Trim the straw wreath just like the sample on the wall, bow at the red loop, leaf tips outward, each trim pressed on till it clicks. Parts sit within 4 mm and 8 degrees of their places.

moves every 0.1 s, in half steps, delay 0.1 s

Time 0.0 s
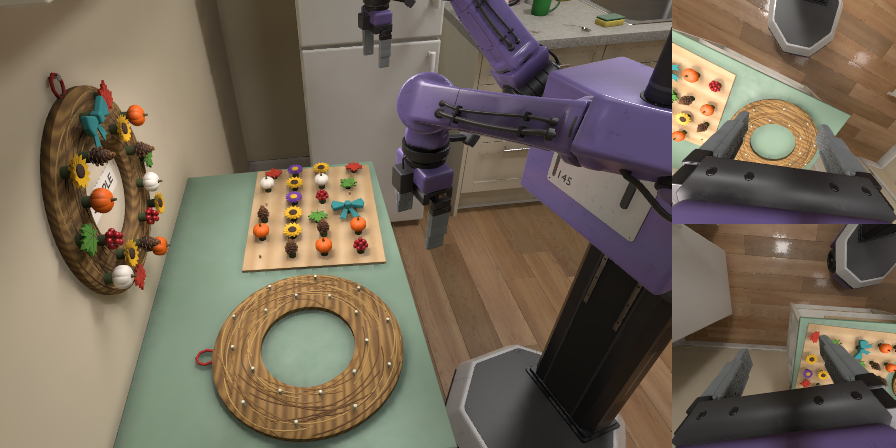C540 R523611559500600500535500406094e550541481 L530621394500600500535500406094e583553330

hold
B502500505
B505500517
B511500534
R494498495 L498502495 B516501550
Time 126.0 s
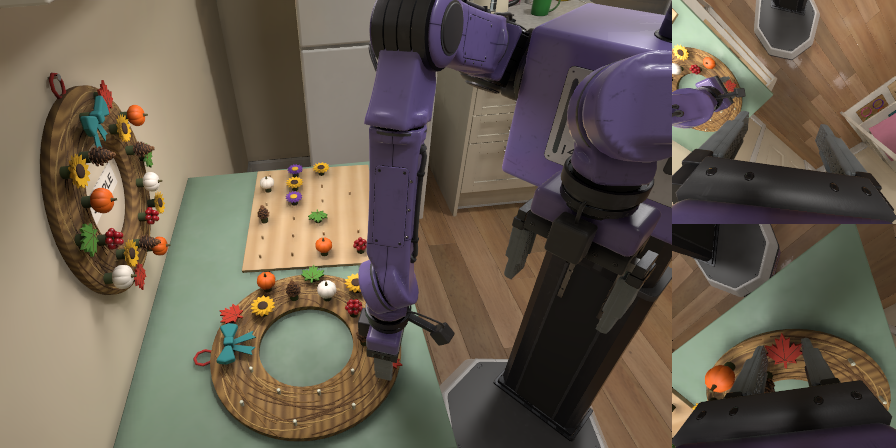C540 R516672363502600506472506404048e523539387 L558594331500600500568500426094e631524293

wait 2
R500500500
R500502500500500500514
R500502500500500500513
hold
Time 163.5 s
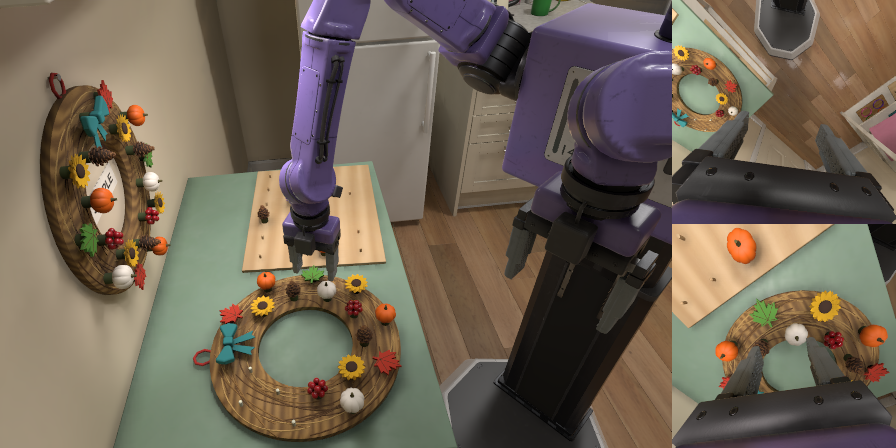C540 R483658407498600500596501472061e508524425 L558594331500600500568500426094e631524293

R495500635503472499500
R495502635502472501500
R495506635502472501500
R493514634500472500500
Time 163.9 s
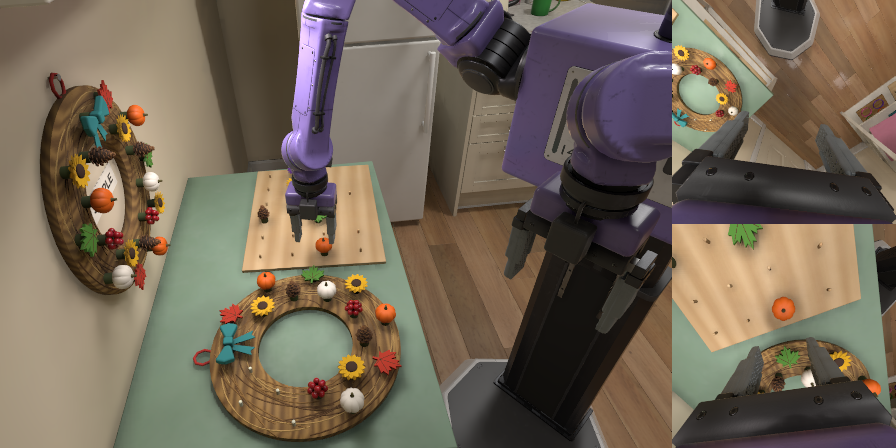C540 R483658432499600500599501490061e507523445 L557594331500600500568500426094e631524293

R492520636501472498500
R491524633503472499500
R492522622503476499500e518526577
R495514604503480499500e515518553
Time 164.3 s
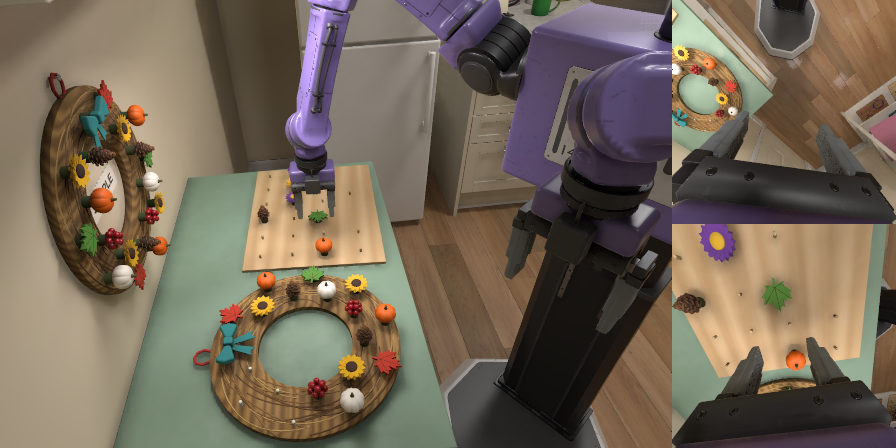C540 R482661456500600499600500508061e510528466 L557594331500600500568500426094e631524293

R496506568502486501500e509508525
Re502502505
R498500508
hold
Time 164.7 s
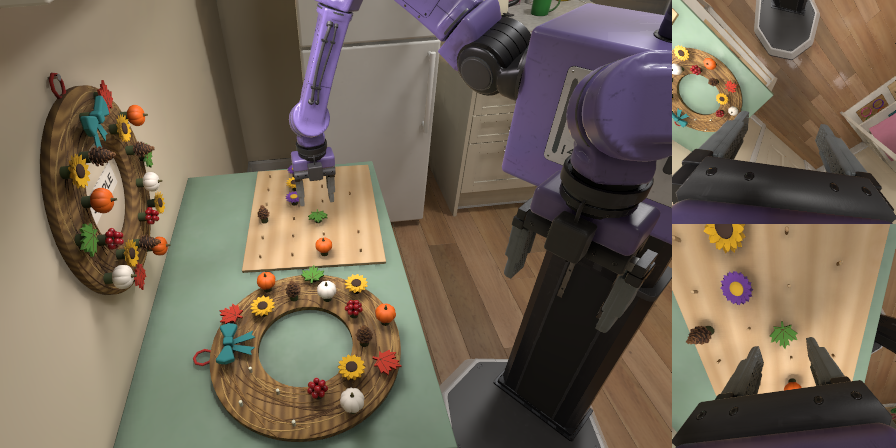C540 R481663470500600499598500518061e513530474 L558594331500600500568500426094e631524293

Re495498488
hold
hold
R500498500
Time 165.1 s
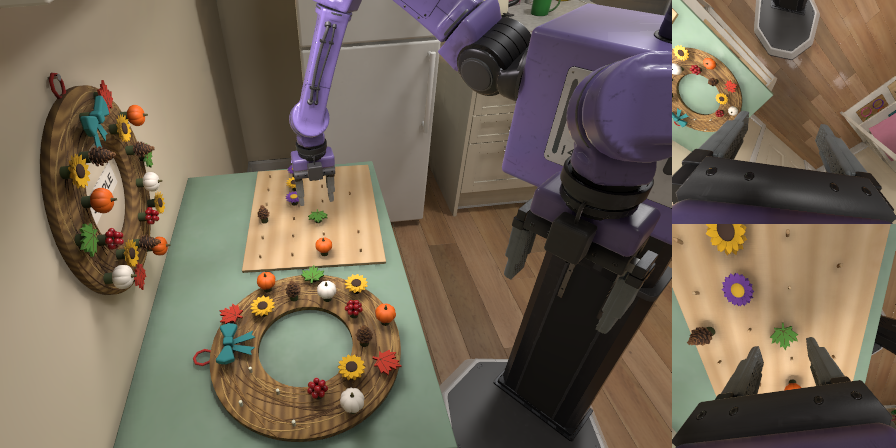C540 R481663470500600500598500518061e512530472 L558594331500600500568500426094e631524293

hold
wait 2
R500526500
R500550500
R501564498
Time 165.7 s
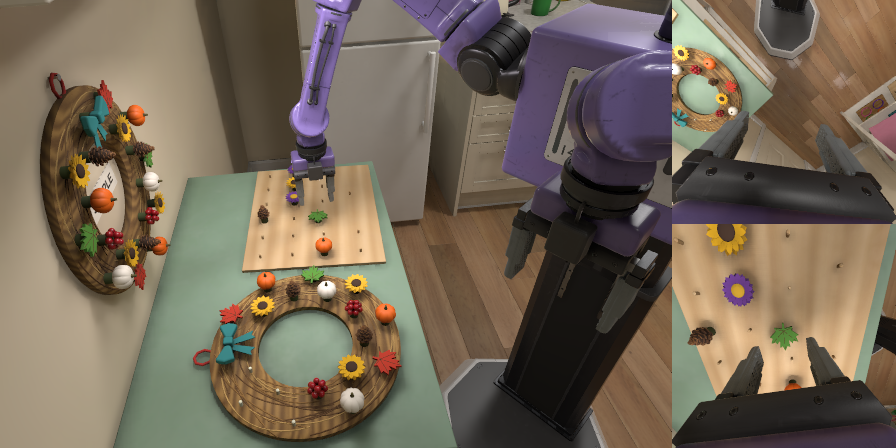C540 R481664470500600500598500518061e511530472 L558594331500600500568500426094e631524293

R500556500500502500500
R502540501
R502522501
R500508500
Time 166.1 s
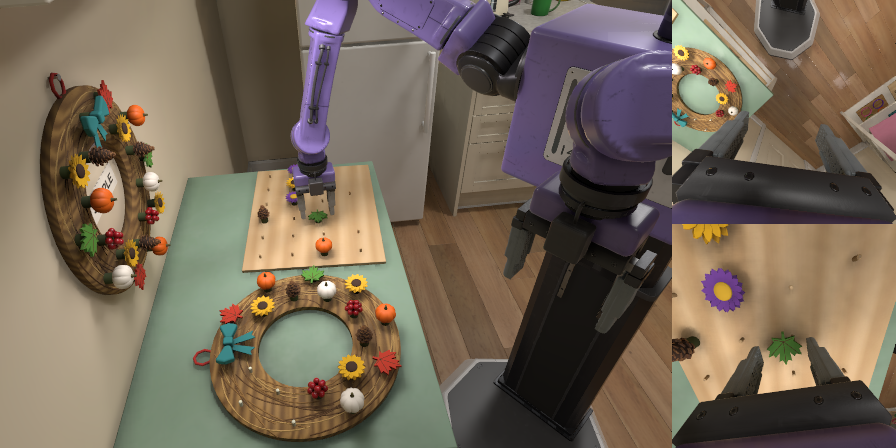C540 R481674470500600500598500517061e506539472 L557594331500600500568500426094e631524293

hold
hold
hold
R500500500500500500460
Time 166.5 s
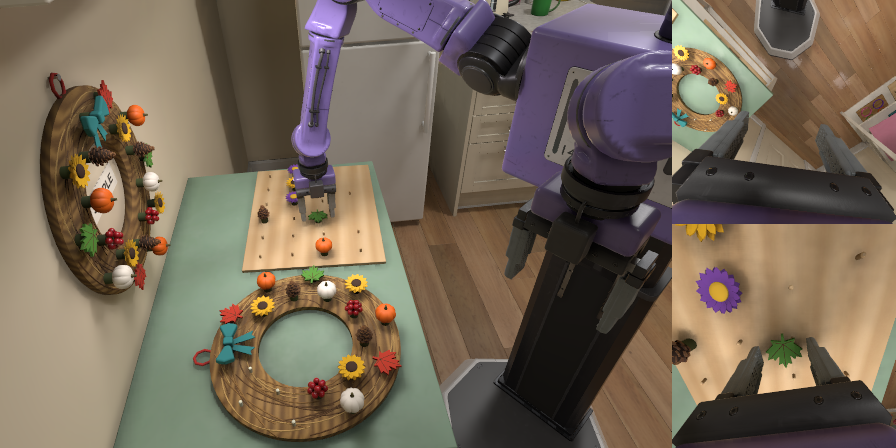C540 R481675470500600500599500517061e506540472 L558594331500600500568500426094e631524293

R501498498500500500460
R501498498500500500460
R501498498500500500490
R500500500500500500490
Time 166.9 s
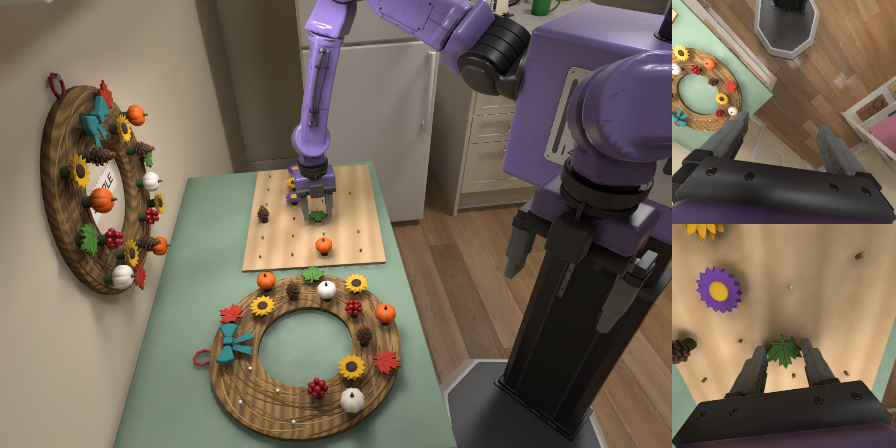C540 R481675470500600500599500517048e506540471 L558594331500600500568500426094e631524293

R500500500500500500490
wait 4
R500466500
R500430496
R501402473
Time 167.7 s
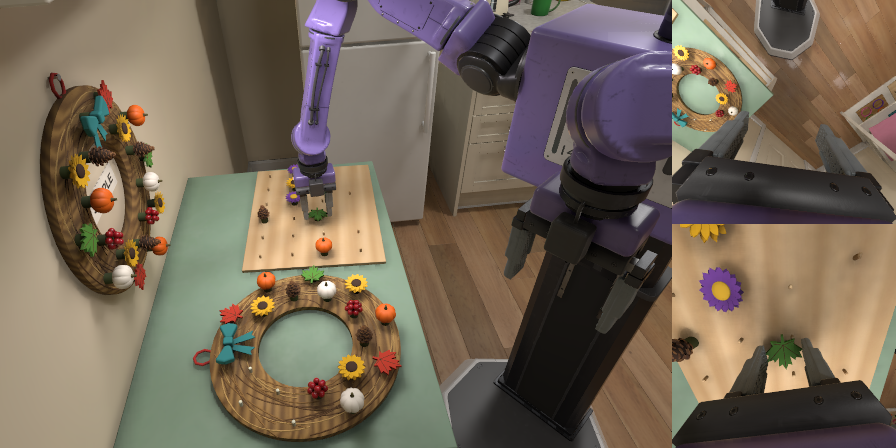C540 R481672470500600500599500517048e506539471 L557594331500600500568500426094e631524293

R501402446
R500428410501502498500
R498460384501504498500
R497488368501504498500
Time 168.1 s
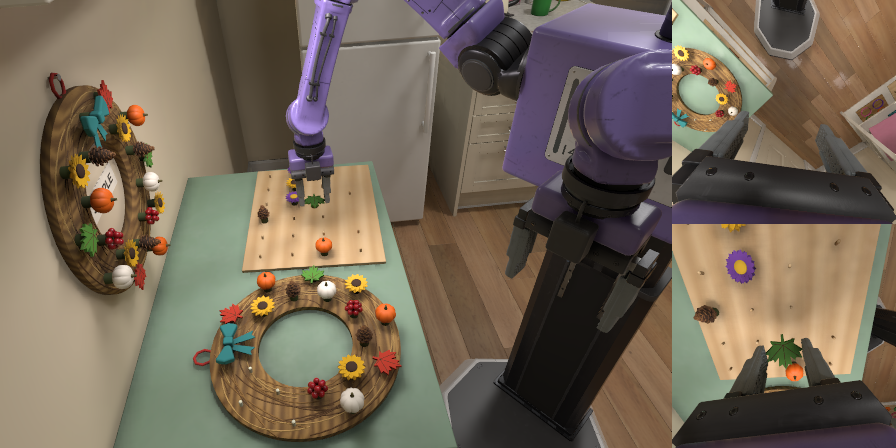C540 R481657459500600500599500516048e512525466 L558594331500600500568500426094e631524293

R497498363498504499500
R497500363498504499500
R499500364498504499500
R499500364498504499500
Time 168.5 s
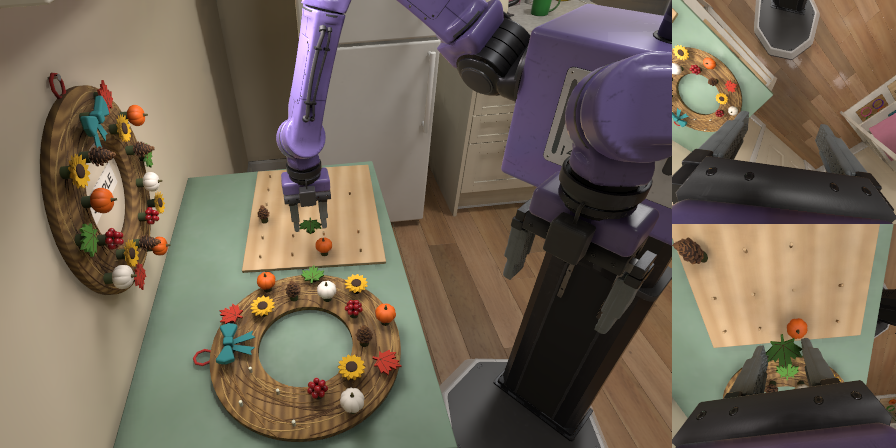C540 R480656435500600501599500514048e508523447 L557594331500600500568500426094e631524293

R497500363497504501500
R497500363497504501500
R497500363
R497500363500504500500
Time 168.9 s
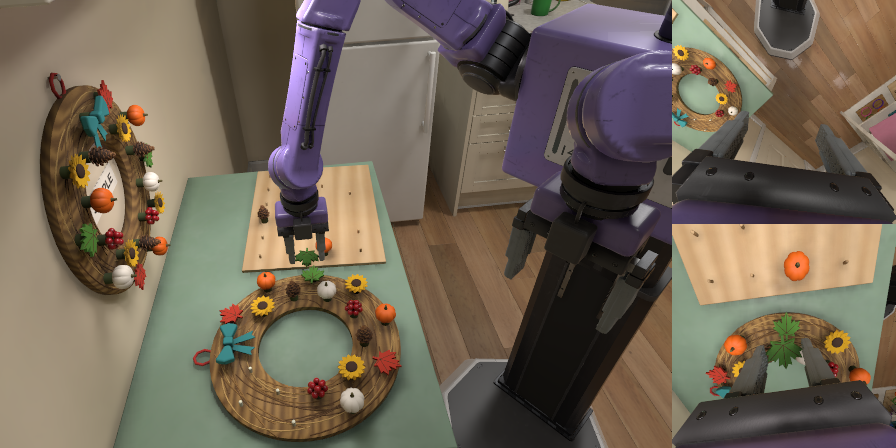C540 R479656410500600501599500511048e507524430 L557594331500600500568500426094e631524293

R499498364500504500500
R497498363500504500500
R497500363497504501500
R497500363497504501500
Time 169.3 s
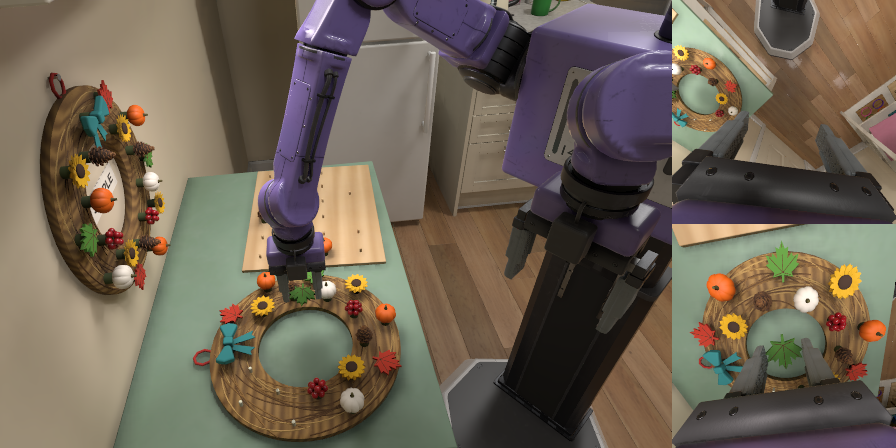C540 R478656385500600501600500508048e509528415 L558594331500600500568500426094e631524293

R498500366497504501500
R498502366498504499500
R498506366500504500500
R497510363499504502500
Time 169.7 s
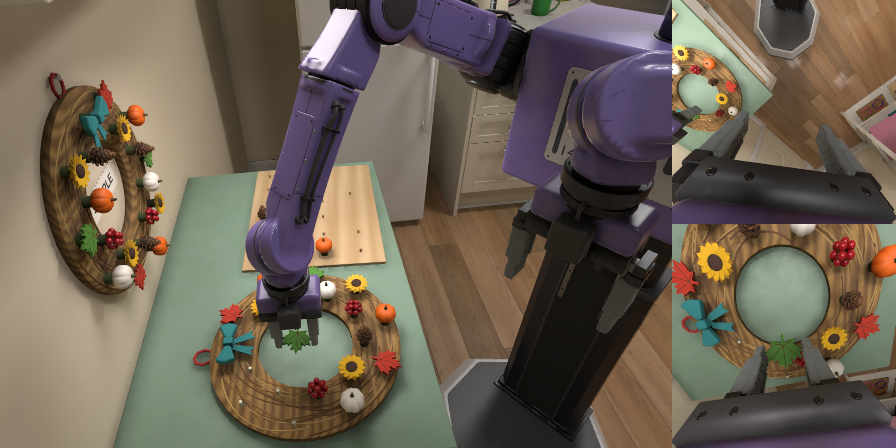C540 R477656360501600501600499506048e512535402 L558594331500600500568500426094e631524293

R497510368499504502500
R498506388
R497504415497502501500
R496502451497502501500
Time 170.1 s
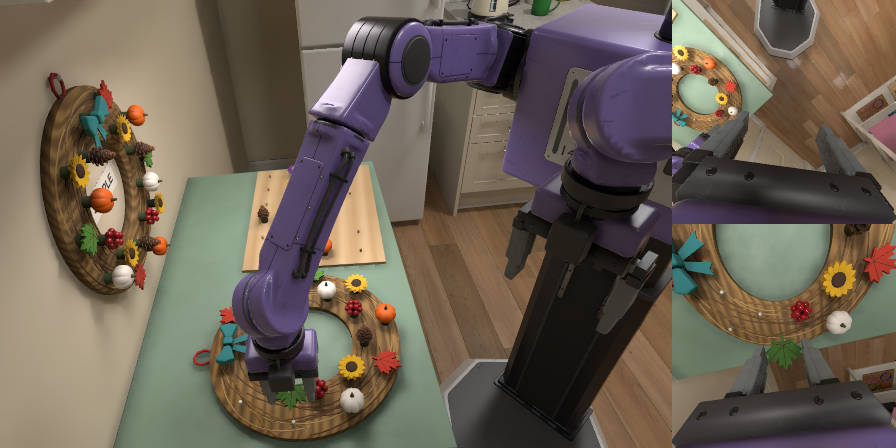C540 R477658338501600501600499504048e515548390 L558594331500600500568500426094e631524293

R498500478
hold
hold
hold
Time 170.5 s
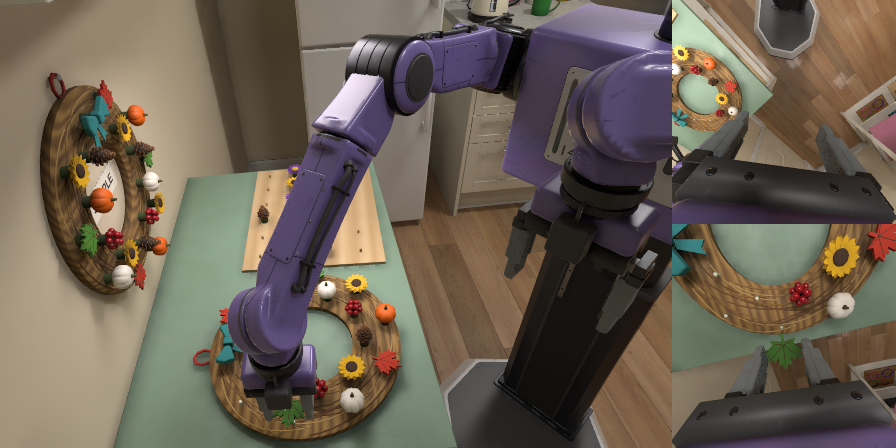C540 R477658333500600500600500503048e516553388 L558594331500600500568500426094e631524293

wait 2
R497502514501502494500
R495510527504502488500
R496538525504502488500
R500562513
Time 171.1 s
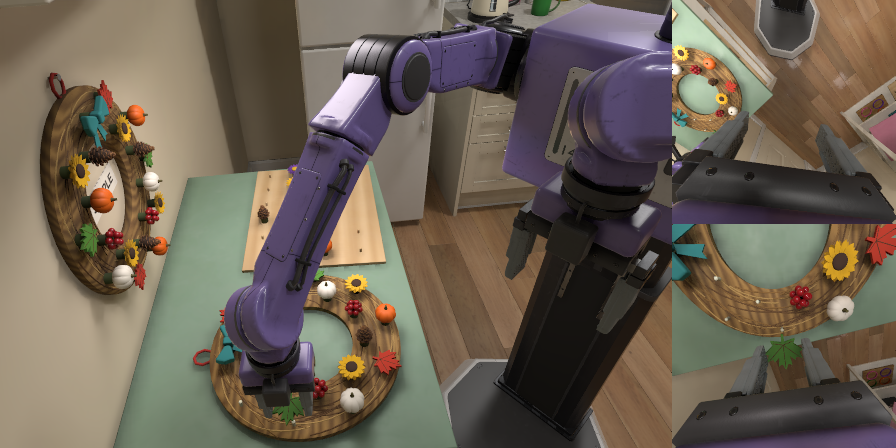C540 R476659335503600501600497502048e514553389 L558594331500600500568500426094e631524293

R500568504
R500554500
R500540500
R502532501
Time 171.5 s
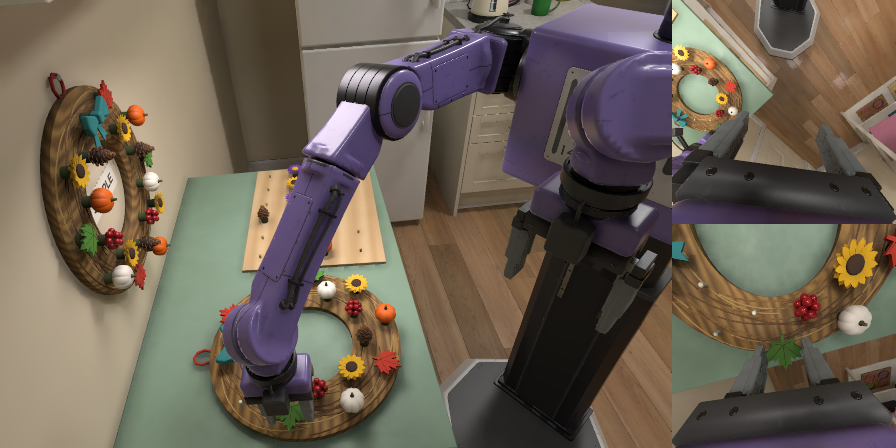C540 R476669337506600502600493502048e513563389 L557594331500600500568500426094e631524293

R499526502
hold
hold
hold
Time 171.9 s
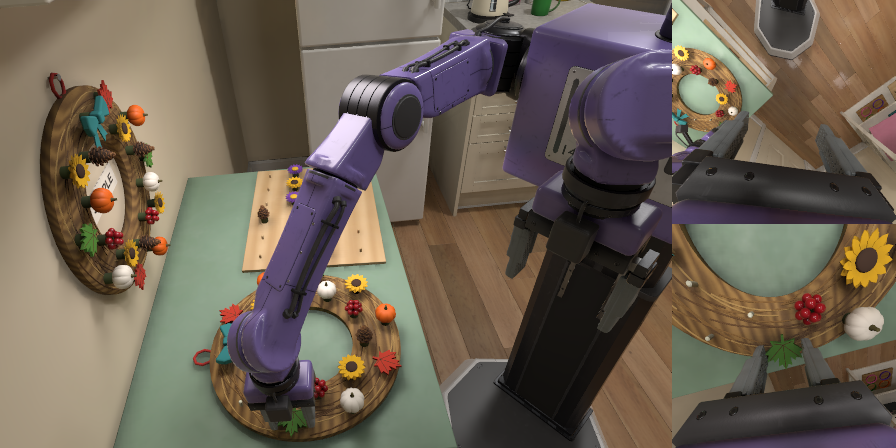C540 R476673337506600501600494502048e513566388 L558594331500600500568500426094e631524293

hold
R497502501
R497496501
hold
R497494501
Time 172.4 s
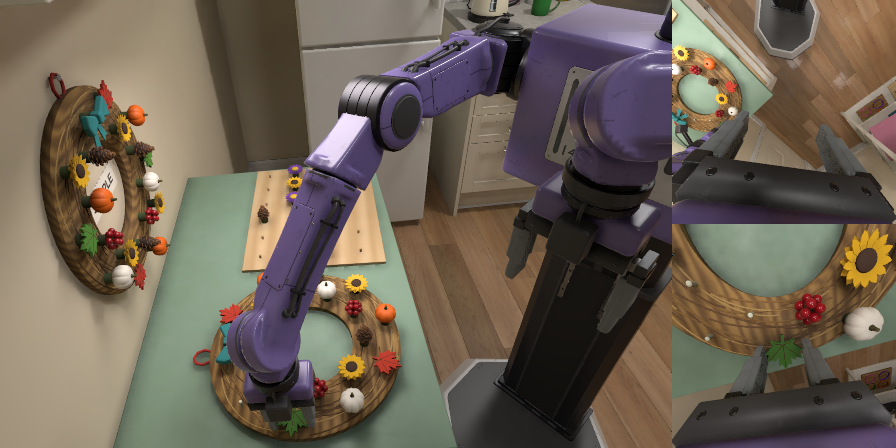C540 R476673337507600501600493502048e513566389 L558594331500600500568500426094e631524293

hold
hold
hold
hold
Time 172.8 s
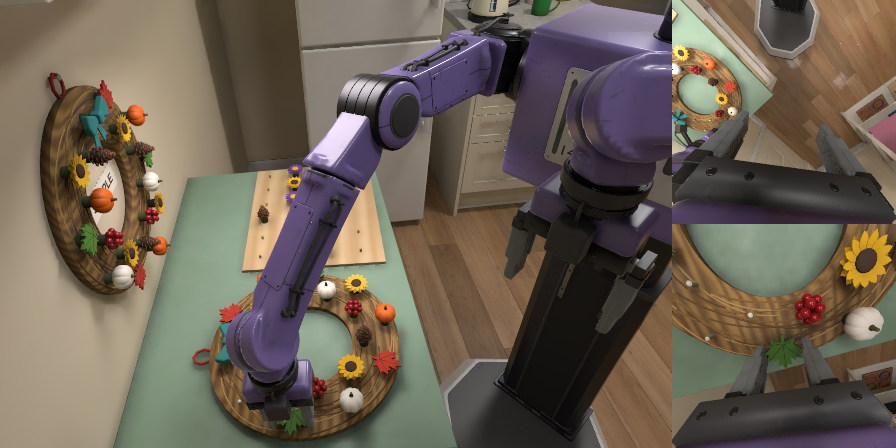C540 R476672337506600501600493502048e513565389 L557594331500600500568500426094e631524293

R502500501
R502502501500500500514
R502502501500500500513
hold
hold
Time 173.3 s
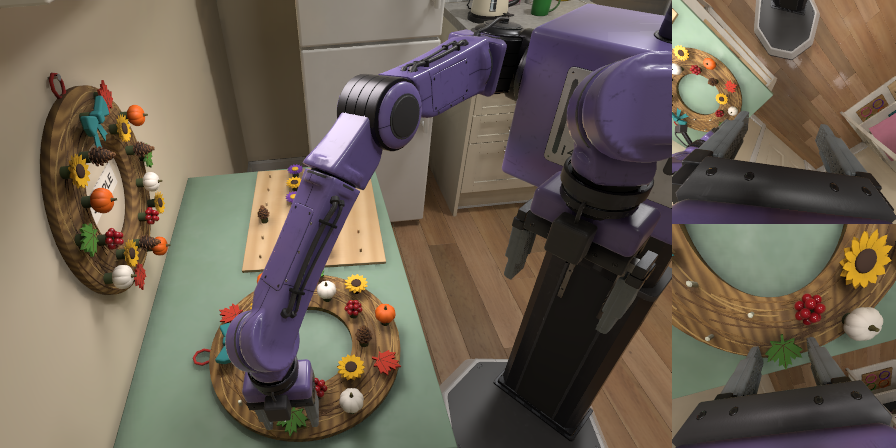C540 R476673337507600501600493502061e512566389 L558594331500600500568500426094e631524293

hold
hold
R501464503
R500430513500502500500
R501414546499512502500
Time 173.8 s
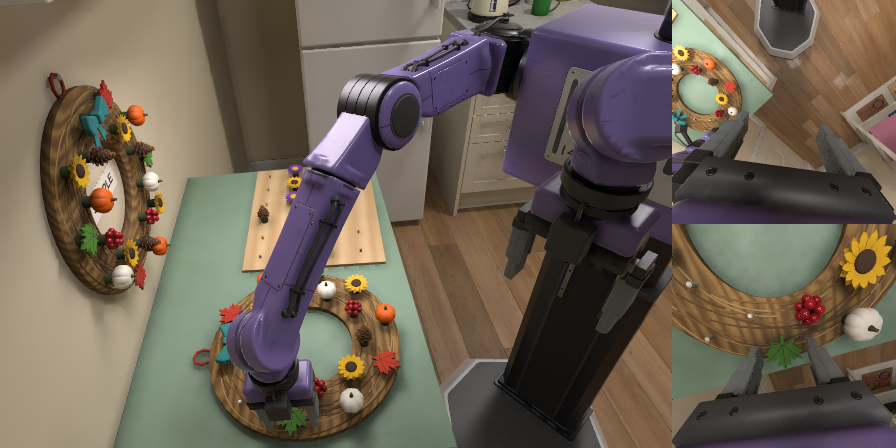C540 R476672337507600502600493502061e513564389 L557594331500600500568500426094e631524293

R506428584499524502491
R509456613501536503500
R507480628502544501500
R508496635502546501500e498432546
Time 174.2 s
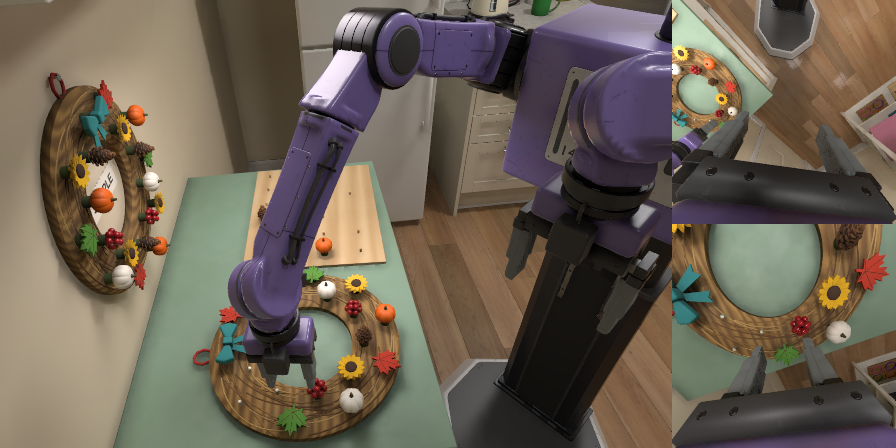C540 R477658349505600500599495489052e512544395 L558594331500600500568500426094e631524293

R507500637502546501500e497442548
R510500636502546501500e497450548
R510498636502548501500
R510498636502548501500
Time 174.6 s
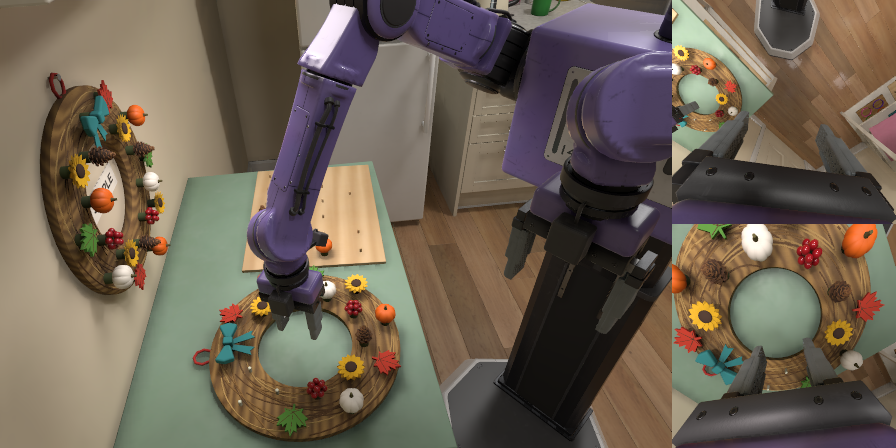C540 R478658374504600499592496461052e511533404 L557594331500600500568500426094e631524293

R510500636502546501500
R511502634502546501500
R511504634502546501500
R512508633504546502500
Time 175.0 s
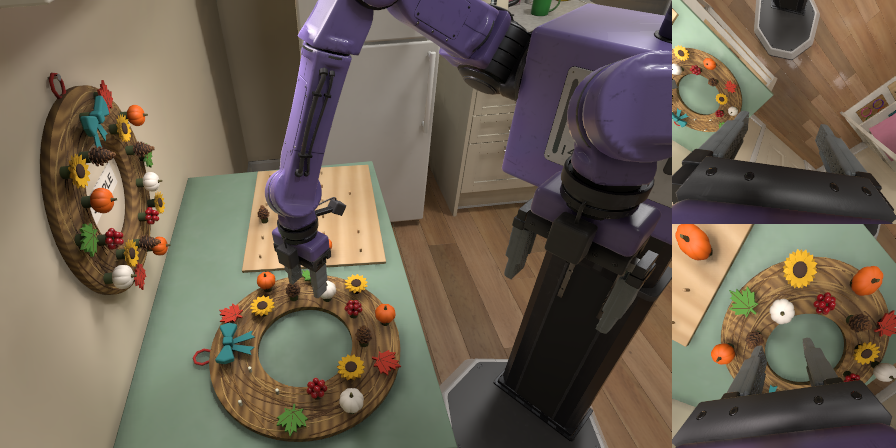C540 R481658398502600498577497436052e510526415 L558594331500600500568500426094e631524293

R513516634504546502500
R513522631504546502500
R514524629504546502500
R511518612502540501500
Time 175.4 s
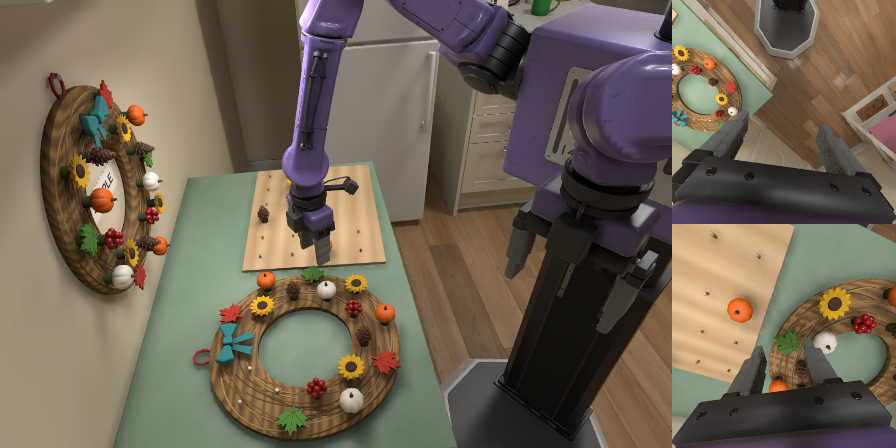C540 R483660422501600499554499416052e507525428 L558594331500600500568500426094e631524293

R510512589502530501500
R506506553502518501500
R503502524
hold
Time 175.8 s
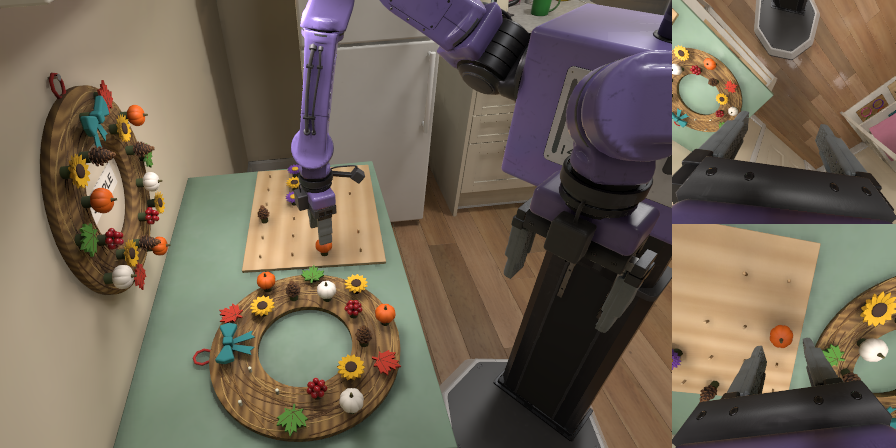C540 R485663440500600499536499407052e505526439 L557594331500600500568500426094e631524293

hold
hold
hold
hold
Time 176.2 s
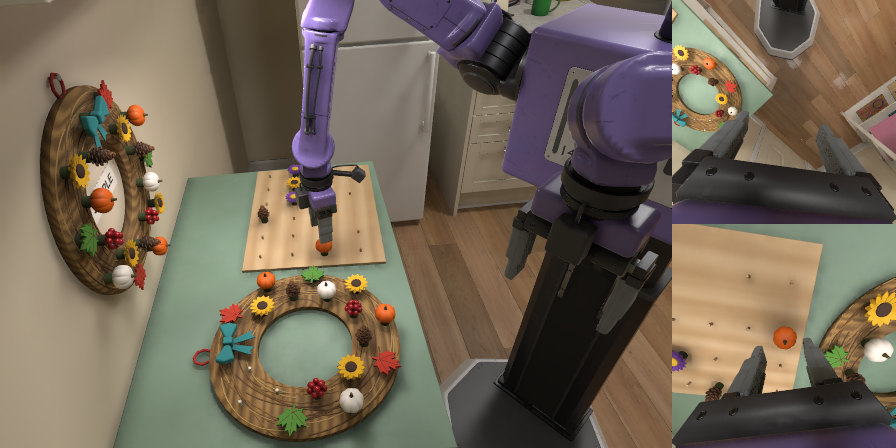C540 R485663440500600500535500406052e505526439 L558594331500600500568500426094e631524293

R503520499
R506540497
R505554498
R503552499
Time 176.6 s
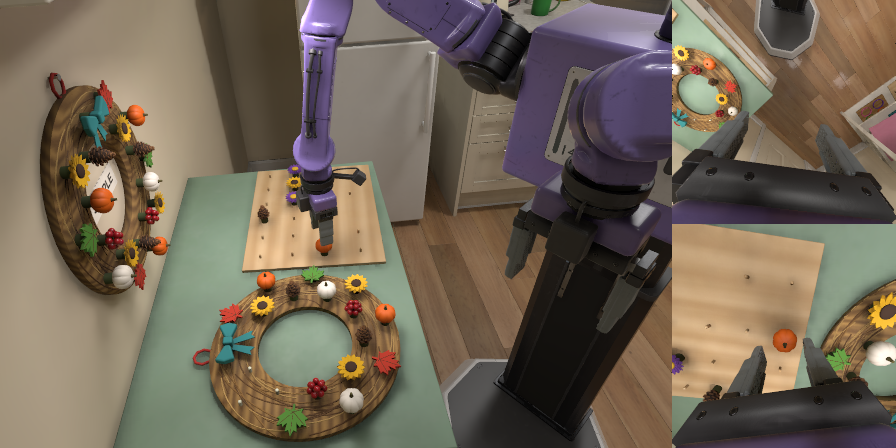C540 R486666440500600500535500406052e503529439 L558594331500600500568500426094e631524293

R500538500
R500524500
hold
hold
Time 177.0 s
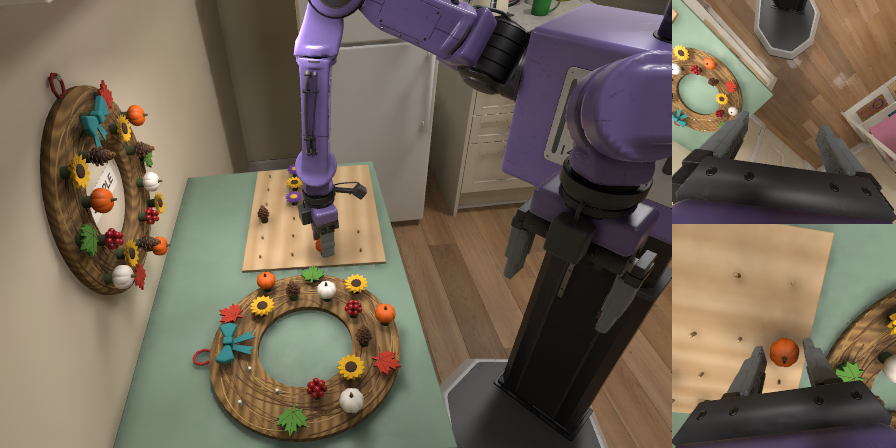C540 R486674440500600500535500406052e499536439 L557594331500600500568500426094e631524293

hold
hold
R502500501500500500460
R502498501500500500460
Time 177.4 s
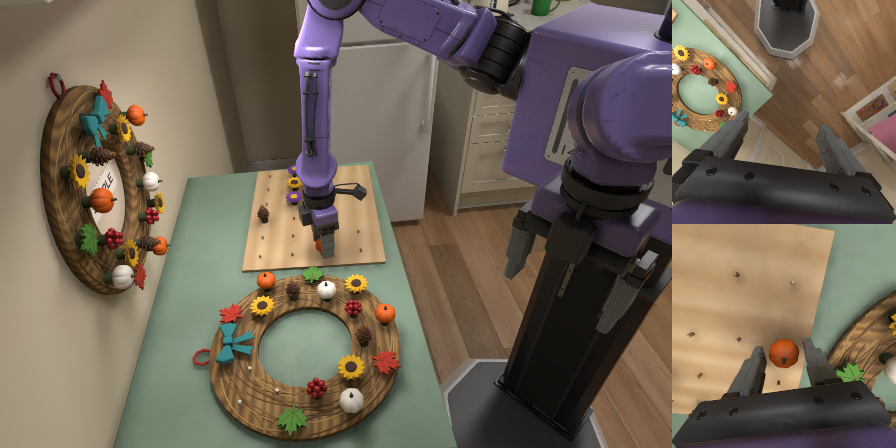C540 R486674440500600500535500406052e499536439 L557594331500600500568500426094e631524293

R500498500500500500460
R500498500500500500490
R500500500500500500490
R500500500500500500490
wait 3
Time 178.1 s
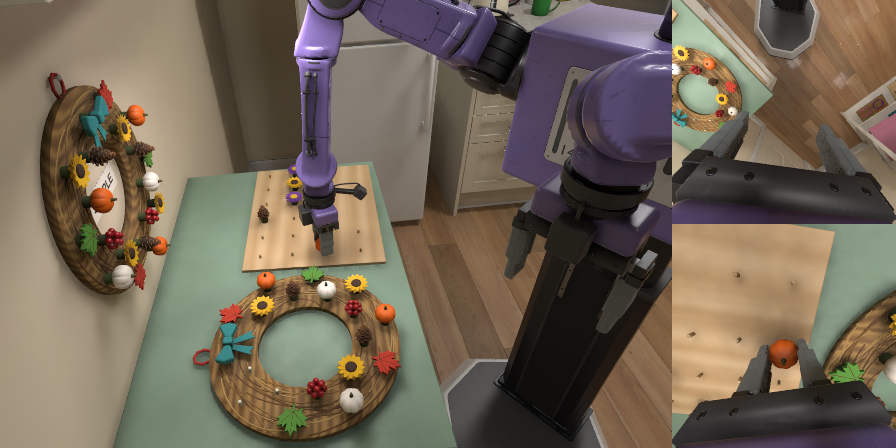C540 R486674440500600500535500406037e499536439 L558594331500600500568500426094e631524293

hold
R501458498
R500420491500502500500
R494396465500506500500
R491404436500512500500
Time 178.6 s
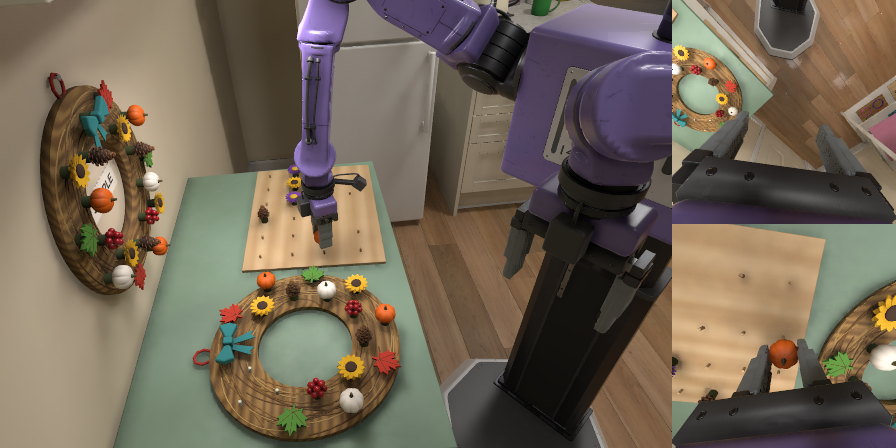C540 R486665439500600500535500406037e502530439 L557594331500600500568500426094e631524293

R481436402500518500500
R476468379501520498500
R473492366501522498500
R474500364500522500500
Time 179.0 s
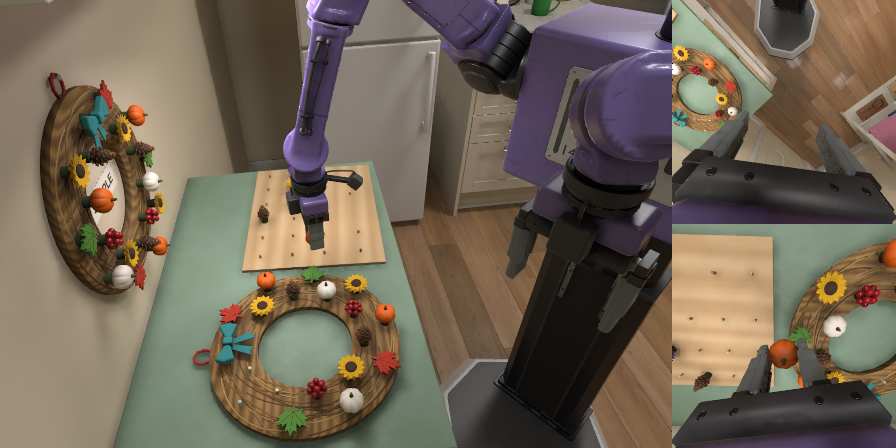C540 R482655422500600501524501403037e511521426 L558594331500600500568500426094e631524293

R476500365497522501500
R478500366497522501500
R478498366498522499500
R476500365500522500500
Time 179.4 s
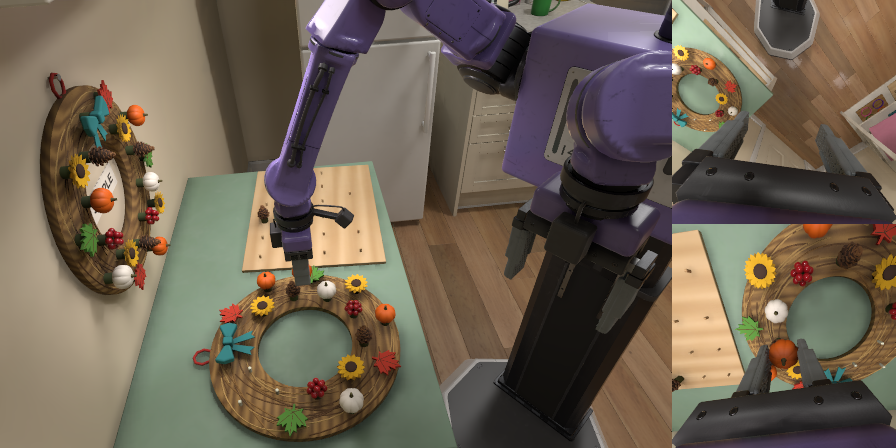C540 R477655397500600501510501401037e515525408 L558594331500600500568500426094e631524293

R476504365500522500500
R476508365497522501500
R475508367497522501500
R476508370497522501500
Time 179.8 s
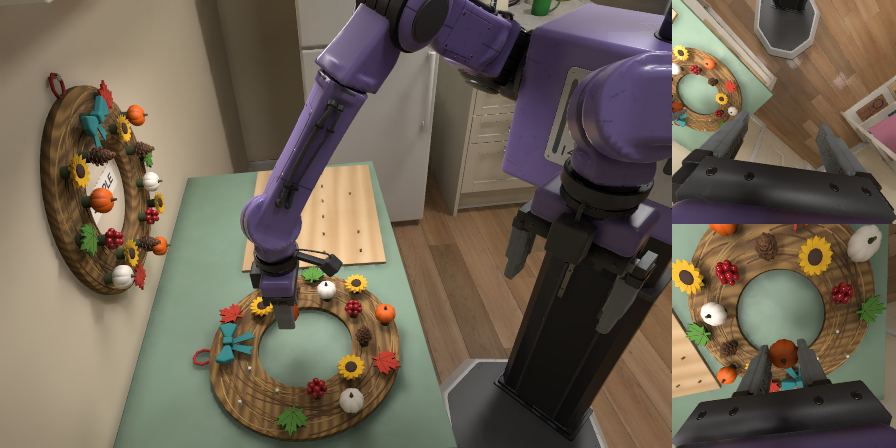C540 R472656373501600501496501400037e520533394 L557594331500600500568500426094e631524293

R480508383499518502500
R483506403499516502500
R489502440
R493500474
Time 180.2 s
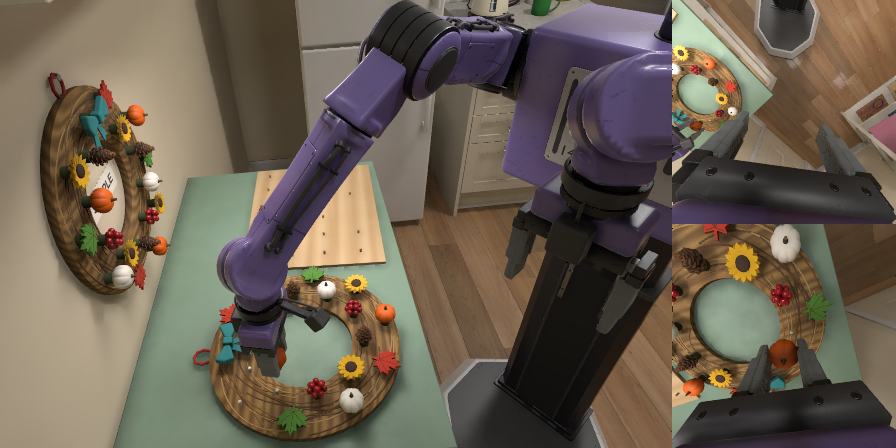C540 R469657352500600501484501401037e522545385 L558594331500600500568500426094e631524293

hold
hold
hold
hold
